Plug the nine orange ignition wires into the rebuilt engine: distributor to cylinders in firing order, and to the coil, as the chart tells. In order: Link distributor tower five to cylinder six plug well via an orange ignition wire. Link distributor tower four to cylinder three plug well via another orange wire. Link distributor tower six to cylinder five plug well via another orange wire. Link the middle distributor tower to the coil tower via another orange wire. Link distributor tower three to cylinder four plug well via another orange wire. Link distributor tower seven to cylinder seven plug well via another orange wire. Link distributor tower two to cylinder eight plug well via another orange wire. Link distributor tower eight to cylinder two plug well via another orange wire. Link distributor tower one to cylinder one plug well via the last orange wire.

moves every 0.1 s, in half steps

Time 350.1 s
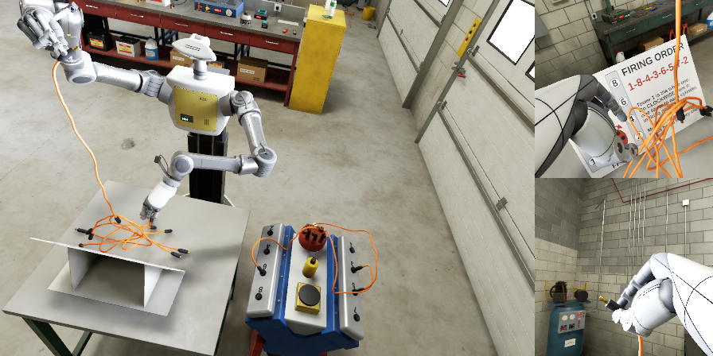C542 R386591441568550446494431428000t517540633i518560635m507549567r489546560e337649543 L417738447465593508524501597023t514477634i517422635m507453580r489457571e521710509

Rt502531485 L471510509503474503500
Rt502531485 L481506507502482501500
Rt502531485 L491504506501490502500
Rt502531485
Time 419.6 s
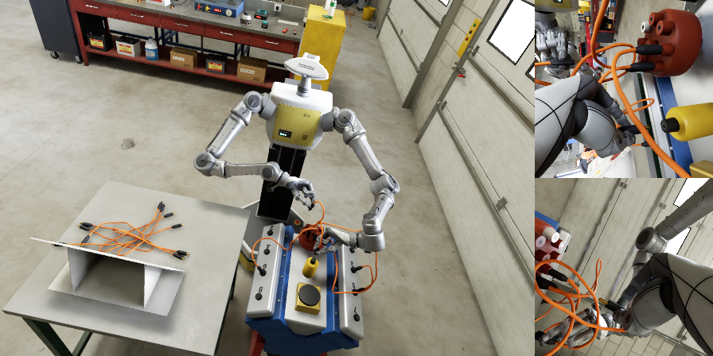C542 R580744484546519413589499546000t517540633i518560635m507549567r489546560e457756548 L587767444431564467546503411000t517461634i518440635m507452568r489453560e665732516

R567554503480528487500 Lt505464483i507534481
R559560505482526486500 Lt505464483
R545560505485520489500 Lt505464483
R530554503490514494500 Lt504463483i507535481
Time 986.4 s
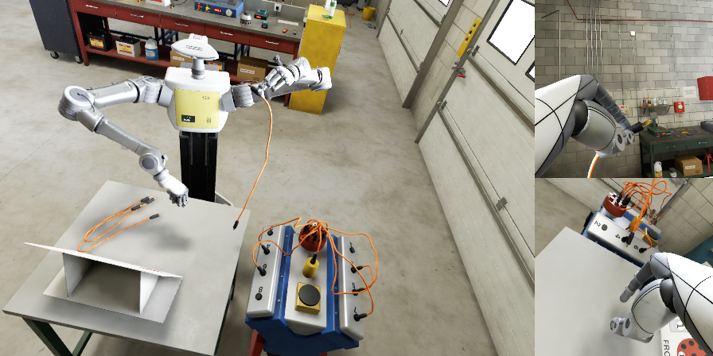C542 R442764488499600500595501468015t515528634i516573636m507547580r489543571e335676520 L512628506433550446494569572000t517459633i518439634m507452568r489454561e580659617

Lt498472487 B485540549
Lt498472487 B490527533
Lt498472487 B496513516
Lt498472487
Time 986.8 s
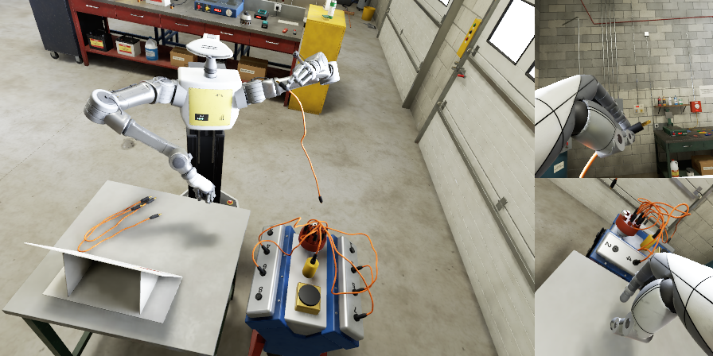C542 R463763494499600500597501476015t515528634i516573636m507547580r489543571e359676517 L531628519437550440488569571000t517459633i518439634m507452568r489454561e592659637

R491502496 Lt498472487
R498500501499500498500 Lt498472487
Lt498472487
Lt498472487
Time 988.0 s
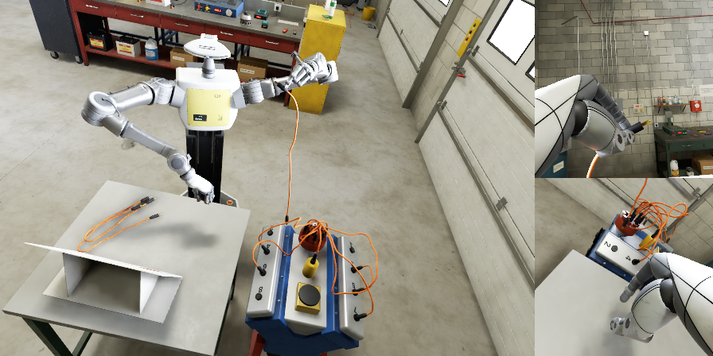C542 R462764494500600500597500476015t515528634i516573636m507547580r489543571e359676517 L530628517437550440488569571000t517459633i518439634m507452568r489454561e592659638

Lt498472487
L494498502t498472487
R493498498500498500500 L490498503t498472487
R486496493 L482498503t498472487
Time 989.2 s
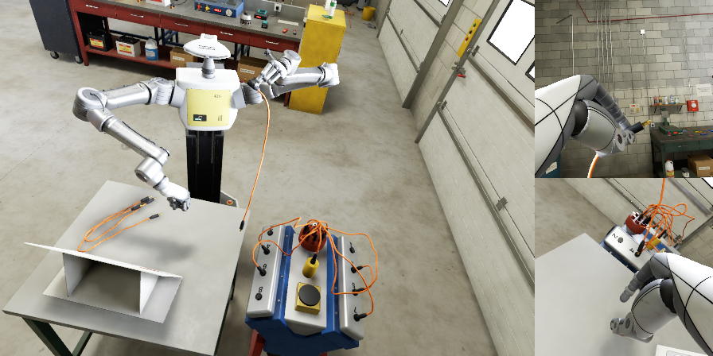C542 R437761476499600501600501498015t515528634i516573636m507547580r489543571e348676522 L501629514438551440488569571000t517459633i518439634m507452568r489454561e590655620

R419490449503478503500 L404500496t498472487
R421492450503480503500e491534498 L406502496t498472487
R426492453503480503500e501526496 L406500496t498472487
R431492456502482501500e508522492 L406500497t498472487
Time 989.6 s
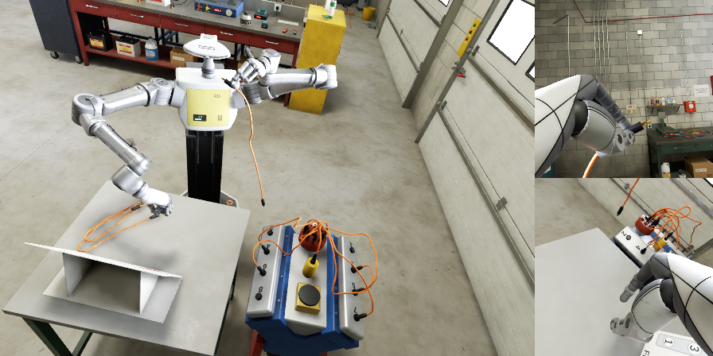C542 R422760466498600502599502513015t515528634i516573636m507547580r489543571e344683522 L481629512438550440488569571000t517459633i518439634m507452568r489454561e584651604

R441492464501484502500e512522489 L406500497t498472487
R454492473501488502500 L406498497t498472487
R467496484501492504500 L406500497t498472487e437474425
R479496489501496504500 L408500497t498472487e434474430
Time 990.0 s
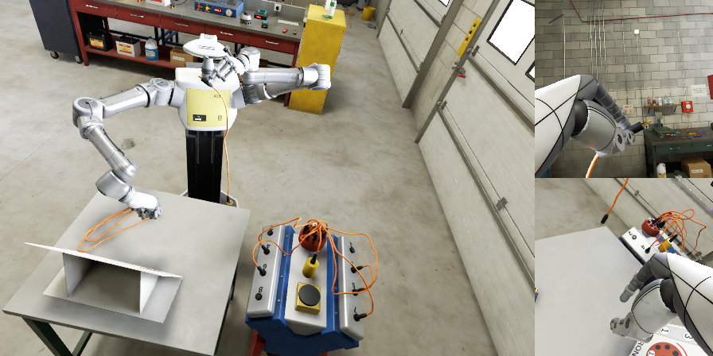C542 R413759460498600503598502520015t515528634i516573636m507547580r489543571e345686521 L464630510438550440488569571000t517459633i518439634m507452568r489454561e573645588

R491496496501498502500 L408500497t498472487e430478431
R498498501 L410502496t498472487e427482434
L416508495t498472487e429486442
L426510494t498472487e435492449
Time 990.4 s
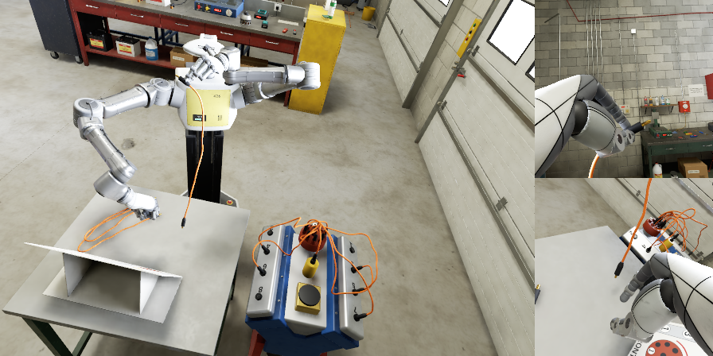C542 R412759459497600503598502521015t515528634i516573636m507547580r489543571e346686521 L443631508438551440488569571000t517459633i518439634m507452568r489454561e559640575

L443518494t498472487e449502455
L459524492t498472487e463510462
L477534490t498472487e477520467
L491540488t498472487e490530470
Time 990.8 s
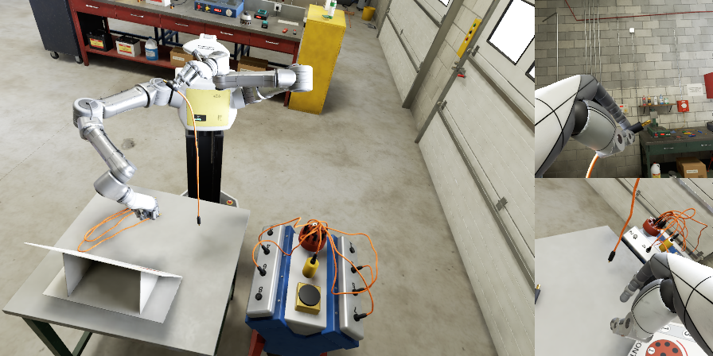C542 R412759459497600503598503521015t515528634i516573636m507547580r489543571e346686521 L435637505438551440488569571000t517459633i518439634m507452568r489454561e550641568

L502546483499500502500t498472487e499536471
L509548477t498472487e503542472
L511548470t498472487
L512546466t498472487
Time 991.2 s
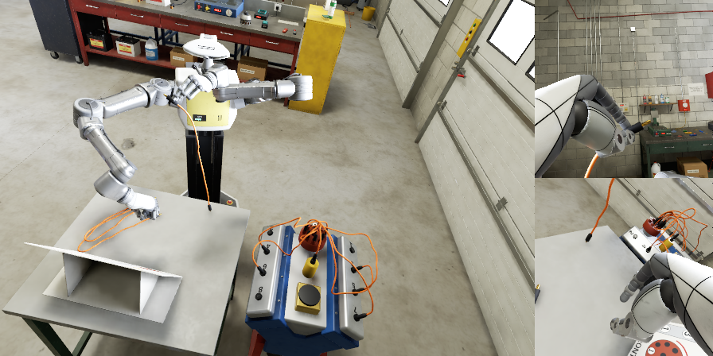C542 R412759459497600503598503521015t515528634i516573636m507547580r489543571e346686521 L436647499437550440487570571000t517459633i518439634m507452568r489454561e551649562

L514544459t498472487
L518540452t498472487
L521538445500500500500t498472487e506542482
L522534443t498472487
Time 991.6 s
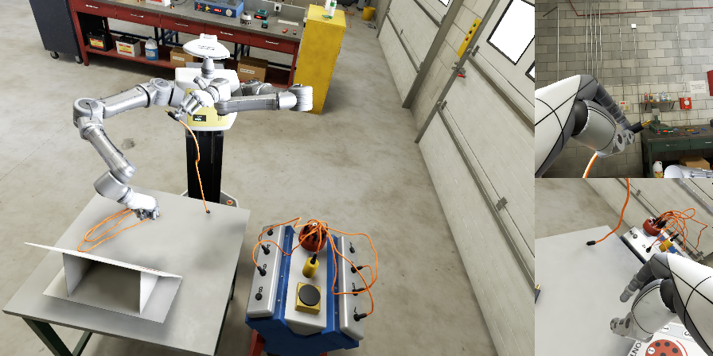C542 R412759459497600503598503521015t515528634i516573636m507547580r489543571e346686521 L440656488438550440487569571000t517459633i518439634m507452568r489454561e553658558

L522528441t498472487
L525526436t498472487
L527522429t498472487e500538485
L527518429t498472487
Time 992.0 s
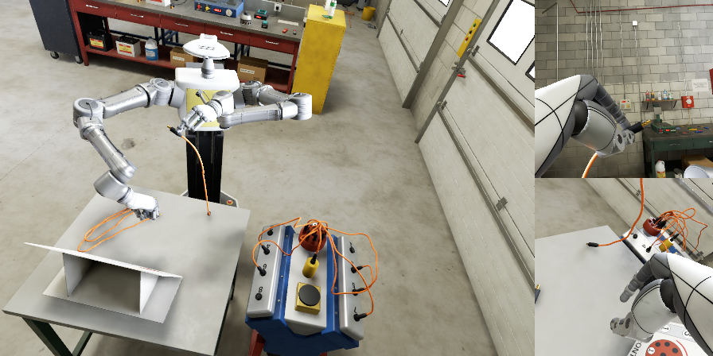C542 R412759459497600503598503521015t515528634i516573636m507547580r489543571e346686521 L445662473438550440488569571000t517459633i518439634m507452568r489454561e554666555

L526514433t498472487
L524512440t498472487
L522512449t498472487e492526486
L519508460t498472487
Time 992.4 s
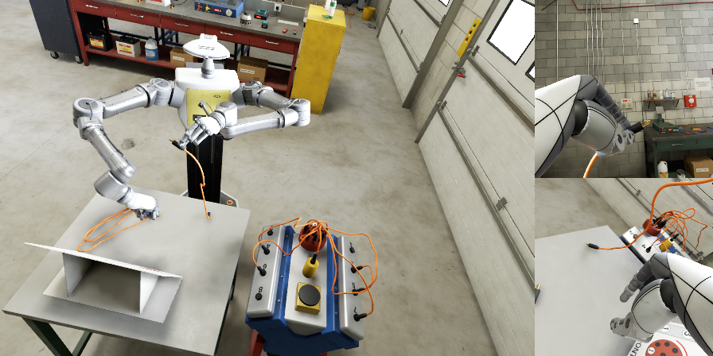C542 R412759459497600503598503521015t515528634i516573636m507547580r489543571e346686521 L449665461438550440488569571000t517459633i518439634m507452568r489454561e553671553

L512504474t498472487
L507502486t498472487
L505500495t498472487
Lt498472487
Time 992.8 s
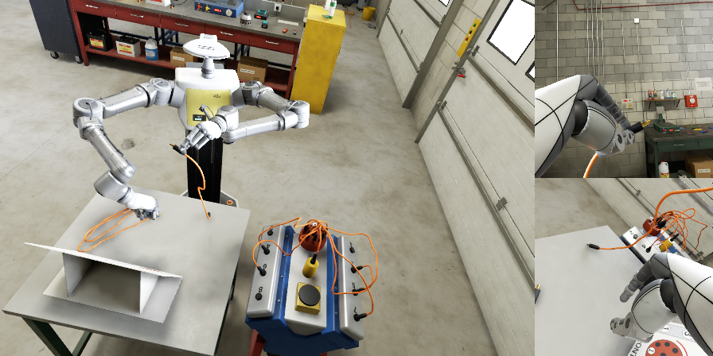C542 R412759459497600503598503521015t515528634i516573636m507547580r489543571e346686521 L450666457437550440488569571000t517459633i518439634m507452568r489454561e553673552

Lt498472487
Lt498472487
Lt498472487
Lt498472487
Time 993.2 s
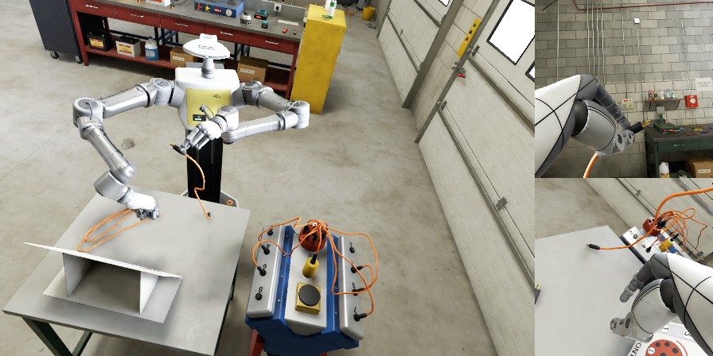C542 R412759459497600503598503521015t515528634i516573636m507547580r489543571e346686521 L451666457437550440487569571000t517459633i518439634m507452568r489454561e553673552

Lt498472487
R505496503 L507498504t498472487
R507496504 L508496506t498472487
Lt498472487
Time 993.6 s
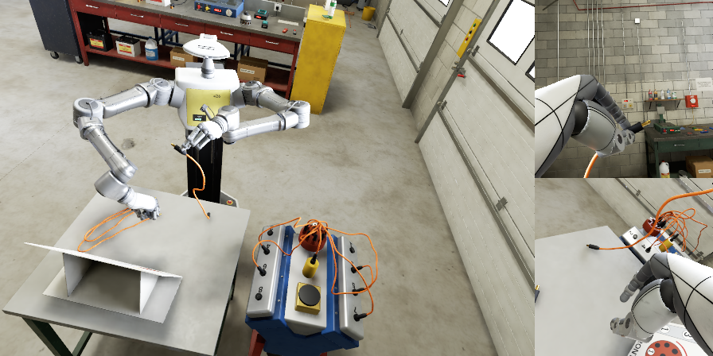C542 R413759459497600503598503521015t515528634i516573636m507547580r489543571e346686521 L451665457438550440487569571000t517459633i518439634m507452568r489454561e553674552

Lt498472487
L501498504t498472487
Lt498472487
Lt498472487
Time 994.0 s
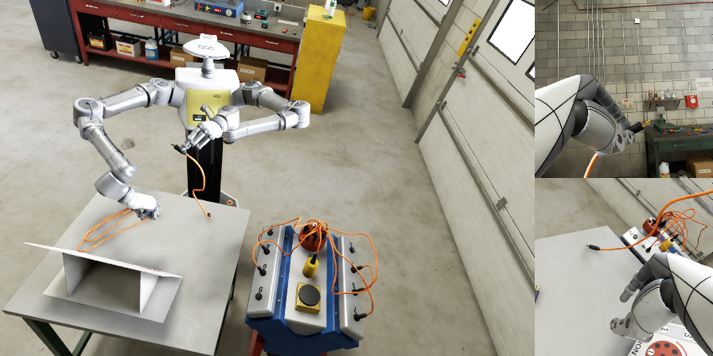C542 R413759459497600503598503521015t515528634i516573636m507547580r489543571e346686521 L451665457438550440487569571000t517459633i518439634m507452568r489454561e553673552

L503498503t498472487
Lt498472487
Lt498472487
Lt498472487
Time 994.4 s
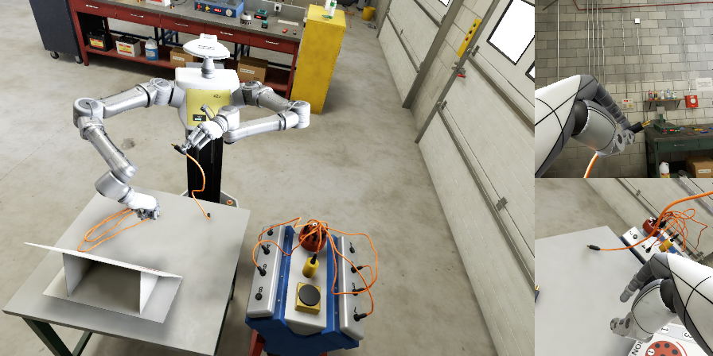C542 R413759459497600503598503521015t515528634i516573636m507547580r489543571e346686521 L451665457438550440487569571000t517459633i518439634m507452568r489454561e553674552

Lt498472487
Lt498472487
Lt498472487
Lt498472487
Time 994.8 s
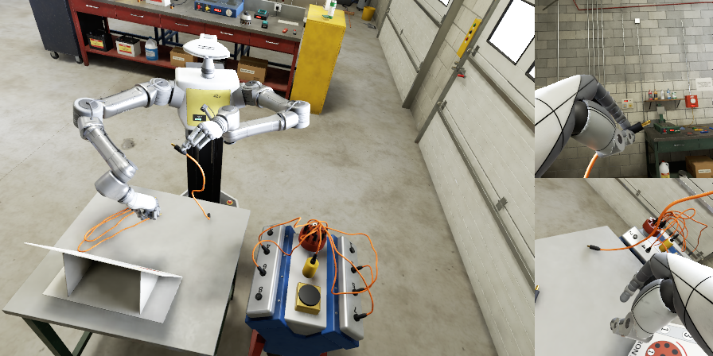C542 R413759459497600503598503521015t515528634i516573636m507547580r489543571e346686521 L451665457438550440487569571000t517459633i518439634m507452568r489454561e553674552

Lt498472487
Lt498472487
Lt498472487
Lt498472487
Lt498472487
Lt498472487
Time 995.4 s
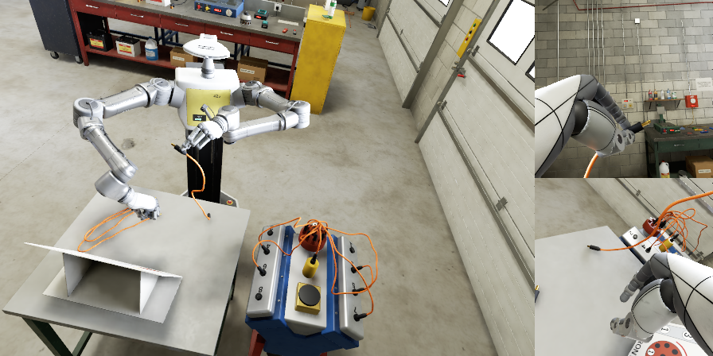C542 R413759459497600503598503521015t515528634i516573636m507547580r489543571e346686521 L451665457438550440487569571000t517459633i518439634m507452568r489454561e553673552

Lt498472487
Lt498472487
R508500506 L502498508t498472487
R518502514 L500500515t498472487
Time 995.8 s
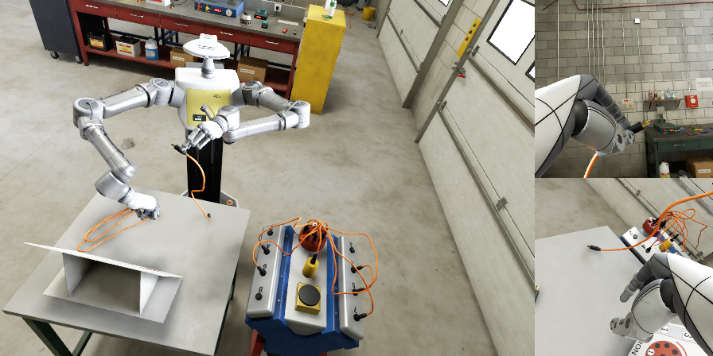C542 R413759459497600503598502521015t515528634i516573636m507547580r489543571e346686521 L451665458438550440487569571000t517459633i518439634m507452568r489454561e553673552

R538504525502500501500 L498502525t498472487
R557508535504500501500 L496504534t498472487
R571512543504500501500e529502484 L498502533t498472487
R578512546504502501500e533498483 L499502527t498472487i505527486
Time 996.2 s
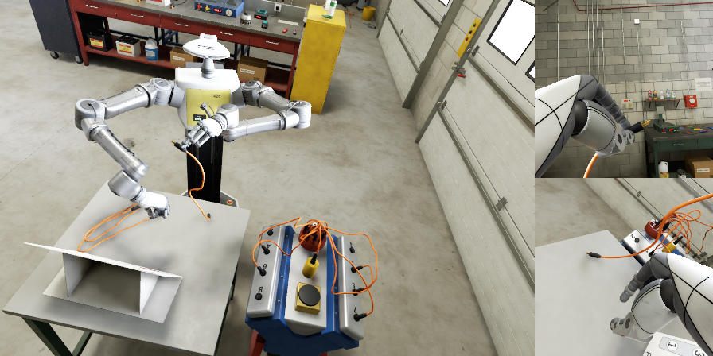C542 R423761466496600505598503521015t515528634i516573636m507547580r489543571e349686520 L450667463438550440487570571000t517459633i518439634m507452568r489454561e555674553

R579512548506502500500e535502483 L501500518t498472487
R579514548506500500500e539504482 Lt498472487
R579514548504500501500e543504481 Lt498472487
R579512548504502501500e546502480 Lt498472487
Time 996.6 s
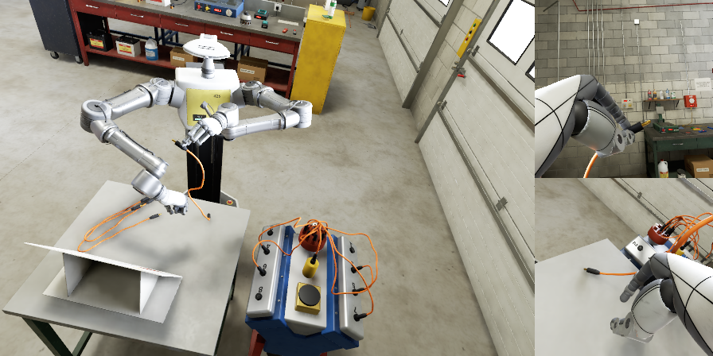C542 R437764474495599509598503520015t515528634i516573636m507547580r489543571e356685517 L450667465438550440487570571000t517459633i518439634m507452568r489454561e556674553

R579514548506502500500e547506482 L501498504t498472487
R579512548e549506481 Lt498472487
R576518546504502501500e551508483 Lt498472487
R576524546506502500500e559514481 Lt498472487
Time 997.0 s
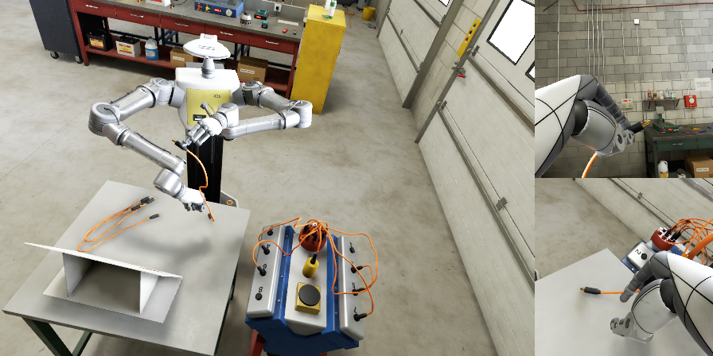C542 R455768485494599514598504519015t515528634i516573636m507547580r489543571e365685513 L450667465438550440487569571000t517459633i518439634m507452568r489454561e556674553

R571536543e556520483 Lt498472487
R564544539504500499500e556530483 Lt498472487
R547542531504500499500 Lt498472487
R532532521504502499500 Lt498472487
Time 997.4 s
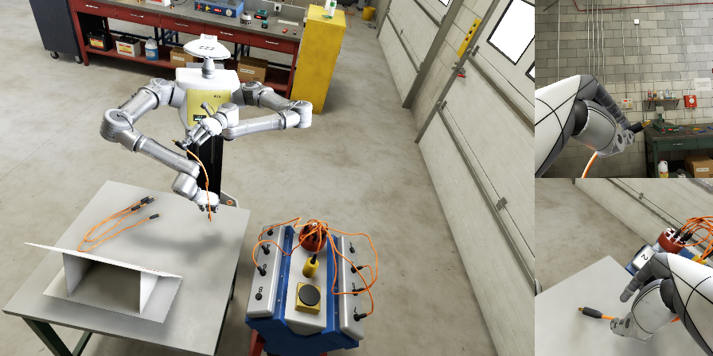C542 R468776493493598518598503519015t515528634i516573636m507547580r489543571e376689511 L450667465437550440487569571000t517459633i518439634m507452568r489454561e556674553

R518516512 Lt498472487
Lt498472487
Lt498472487
Lt498472487
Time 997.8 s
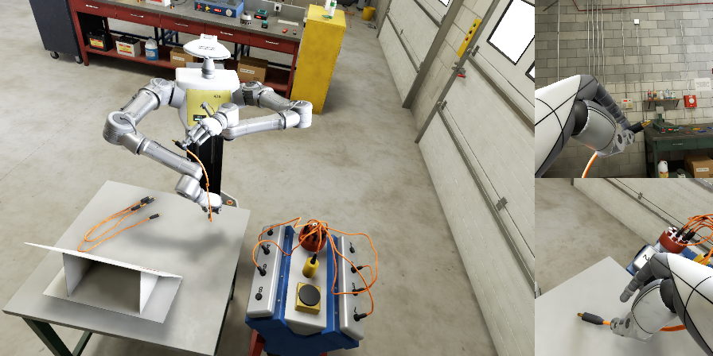C542 R470779495494598518598503518015t515528634i516573636m507547580r489543571e378690510 L450667465437550440487569571000t517459633i518439634m507452568r489454561e556674554

Lt498472487
Lt498472487
L499498502t498472487
R499500502 Lt498472487
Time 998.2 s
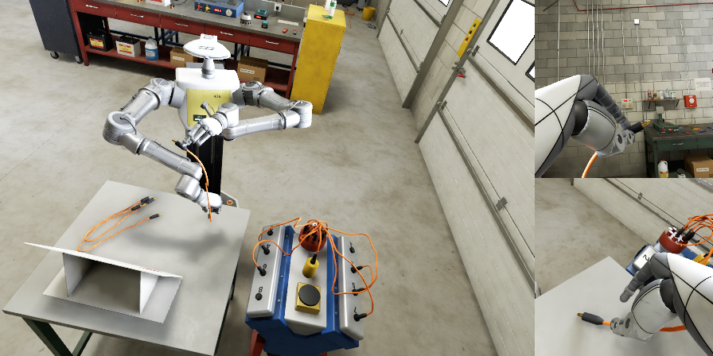C542 R470779494494598518598503518015t515528634i516573636m507547580r489543571e377690510 L450667465437550440487569571000t517459633i518439634m507452568r489454561e556674553

L497498503t498472487
L499498502t498472487
R499498502 Lt498472487
Lt498472487
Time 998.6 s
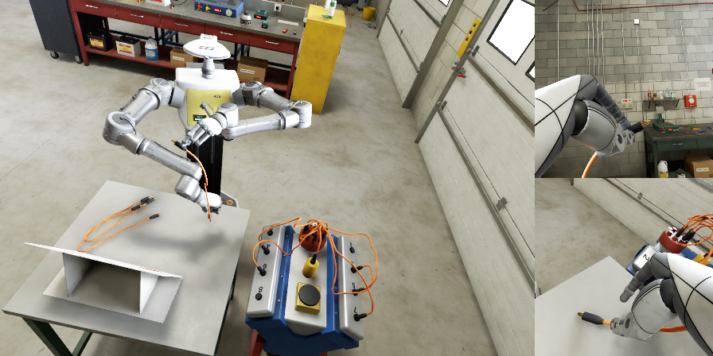C542 R470779494494598518598503518015t515528634i516573636m507547580r489543571e377690510 L450667465437550440487569571000t517459633i518439634m507452568r489454561e555674553

Lt498472487
Lt498472487
Lt498472487
Lt498472487
Lt498472487
Lt498472487
Lt498472487
Lt498472487
Lt498472487
Lt498472487
Lt498472487
Lt498472487
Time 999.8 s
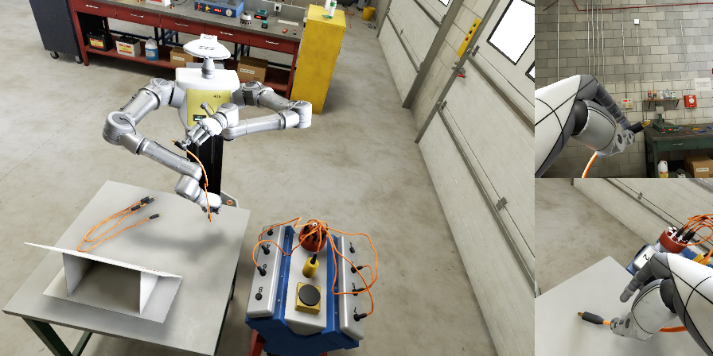C542 R470779494494598518598503518015t515528634i516573636m507547580r489543571e377690510 L450667465437550440487569571000t517459633i518439634m507452568r489454561e555674553

R500504506 Lt498472487
R499514513502500501500 Lt498472487
R497528521504502501500 Lt498472487
R496540526504504501500 Lt498472487
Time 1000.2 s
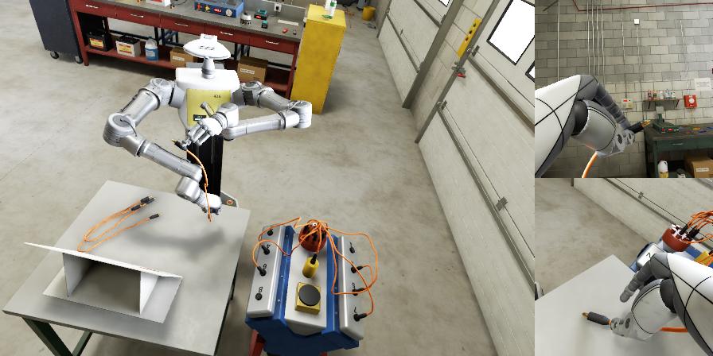C542 R470783497494598520598503517015t515528634i516573636m507547580r489543571e377692510 L450667465437550440487569571000t517459633i518439634m507452568r489454561e555674553

R495548528504504501500e508524498 Lt498472487
R495550528504504501500 Lt498472487
R495546522502504501500 Lt498472487
R497540513502502501500 Lt498472487
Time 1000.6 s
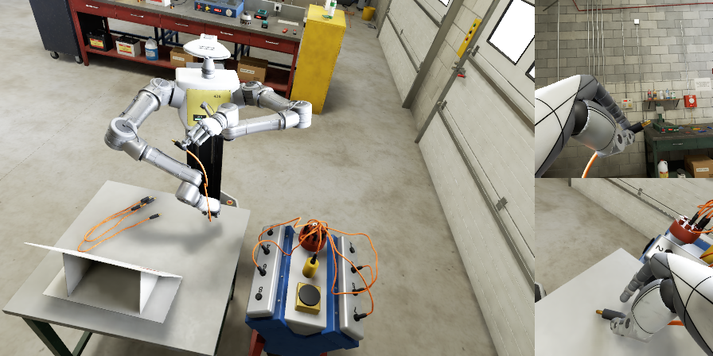C542 R469793502493597523599504515015t515528634i516573636m507547580r489543571e378697510 L450667465437550440487569571000t517459633i518439634m507452568r489454561e555674553

R499532504 Lt498472487
R499526502 Lt498472487
R500516500 Lt498472487
R500508500 Lt498472487
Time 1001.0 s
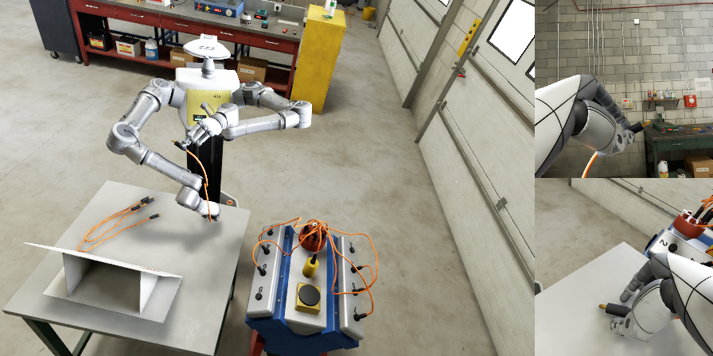C542 R469798502493597524599504515015t515528634i516573636m507547580r489543571e379701510 L450667465438550440487569571000t517459633i518439634m507452568r489454561e555674553

R500502500 Lt498472487
Lt498472487
Lt498472487
Lt498472487
Lt498472487
Rt501502500i500496500 Lt498472487
Rt501505500i500494500 Lt498472487
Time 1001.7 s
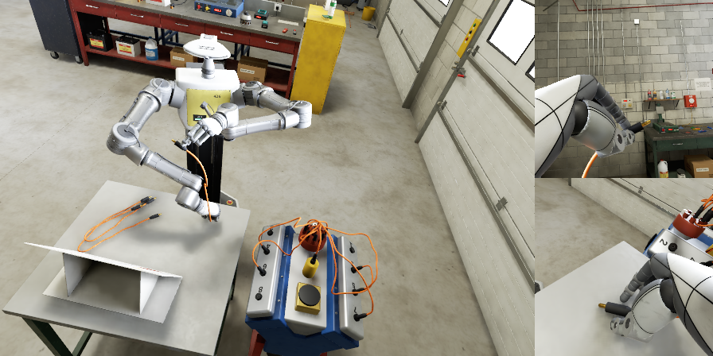C542 R469799501493597524599504515015t515528634i516573636m507547580r489543571e379702510 L450667465437550440487569571000t517459633i518439634m507452568r489454561e555674553

Ri500494500 Lt498472487
Ri500494500 Lt498472487
Rt501503501i501494500 Lt498472487
Rt501503501i501494500 Lt498472487
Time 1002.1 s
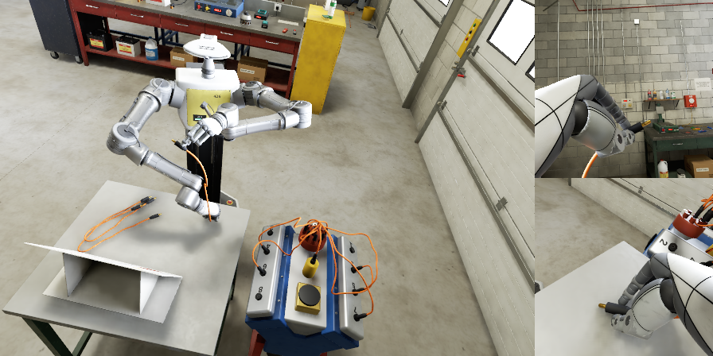C542 R469799501493597524599504515006t516534634i517565636m507547580r489543571e379702510 L450667465437550440487569571000t517459633i518439634m507452568r489454561e555674553

Rt501504500i501494500 Lt498472487
Rt501505498i501494498 Lt498472487
Rt502518493i503481492m500500498r500500498 Lt498472487
Rt504531487i506470485m500500496r500500497 Lt498472487
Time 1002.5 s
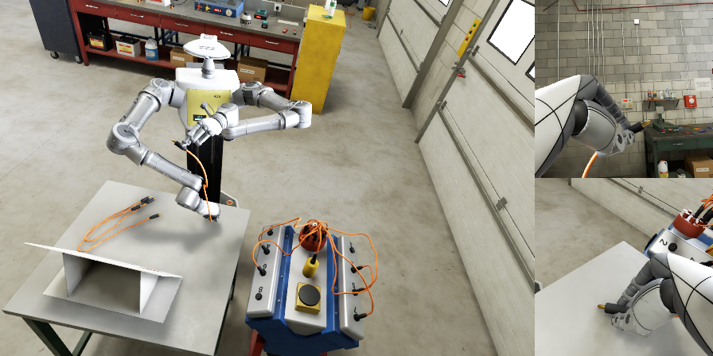C542 R469799501493597524599504515003t516535634i518561636m507547580r489543571e379702510 L450667465437550440487569571000t517459633i518439634m507452568r489454561e555674553

Rt505537483i507465481r500500497 Lt498472487
Rt504536484m500500497r500500497 Lt498472487
Rt504534484m500500497r500500497 Lt498472487
Rt504534484m500500497r500500497 Lt498472487
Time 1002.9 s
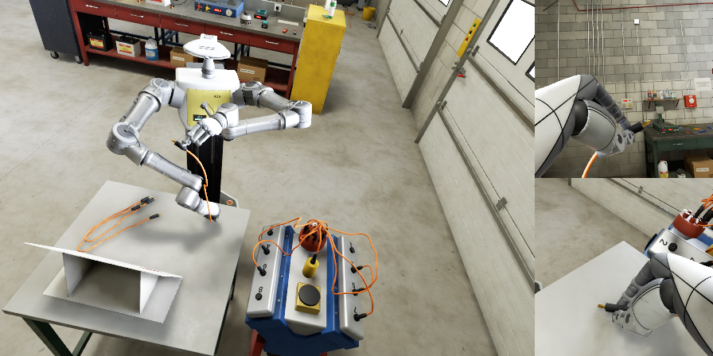C542 R469799501493597524599504515000t517538633i518559635m507547575r489543567e379702510 L450667465437550440487569571000t517459633i518439634m507452568r489454561e555674553

Rt504534484m500500497r500500497 Lt498472487
Rt504534484m500500497r500501497 Lt498472487
Rt504534484i507467482m500500497r500501497 Lt498472487
Rt504534484m500500497r500501497 Lt498472487
